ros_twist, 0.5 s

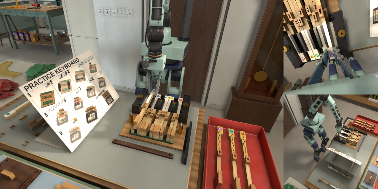R 380 71 103, 1 1 -100, 4 -100 -1, 21. Base. Camera 1150 294 579, -79 -30 -54, -35 94 0

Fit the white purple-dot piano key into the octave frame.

twist: {linear: {x: 0.000, y: 0.001, z: -0.023}, angular: {x: -0.01, y: 0.00, z: 0.01}}
gripper: {position: 0.009}
cmd_vel: {linear: {x: 0.000, y: 0.000}, angular: {z: 0.000}}
